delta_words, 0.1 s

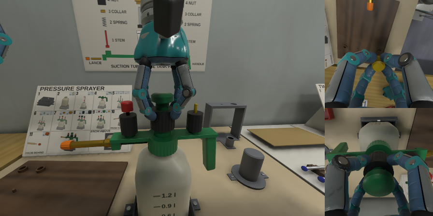R 0 62 193, 1 100 -1, -75 1 67, 41, tips 0 -26 123, 25 0 123, 0 29 123, -29 0 123. L -240 -10 140, 0 100 -1, 85 0 -53, 13, tips 0 12 123, 13 0 122, 0 -15 122, -14 0 122. Base. Head -2 17. Camera 321, 0 30 96, 100 0 0

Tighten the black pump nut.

R up 1 cw 27 close 16t500515494i478500489m500476490r524500490 L right 0 close 13t499485491i482498490m496523487r522498486 B500500500 E500500
